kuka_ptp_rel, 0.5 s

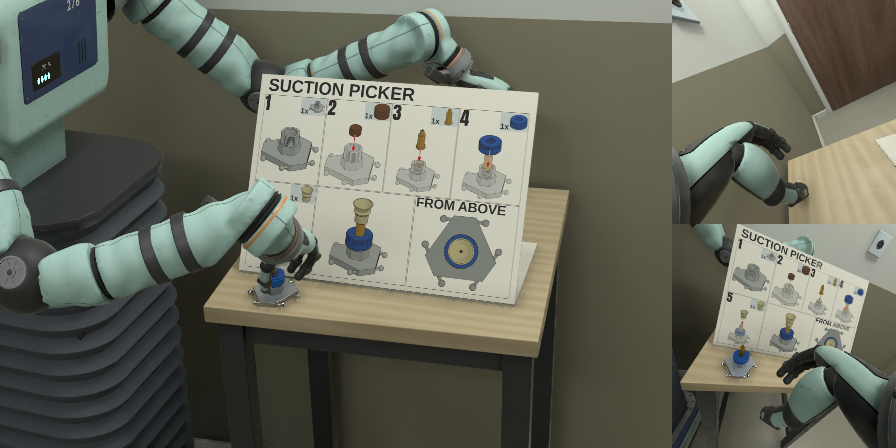R joints 40 27 -18 85 111 -107 8, 474 -113 100, -38 17 -91, 41 91 0, 40, tips 13 13 104, 20 65 105, 5 66 105. L joints 41 22 12 80 33 -85 50, 646 369 130, 19 -12 -98, -89 -45 -11, 42, tips 13 -12 104, 20 -67 105, 5 -67 105. Torso joints 247. Base. Camera 1040 -1273 827, -34 82 -45, 93 36 -5

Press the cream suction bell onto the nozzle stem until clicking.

R: PTP_REL {A1 -0.08, A2 0.05, A3 0.01, A4 0.20, A5 0.01, A6 0.00, A7 0.08}
L: PTP_REL {A1 8.30, A2 2.49, A3 -4.58, A4 -26.86, A5 -10.88, A6 10.03, A7 1.32}
L: GRIP(42.5)
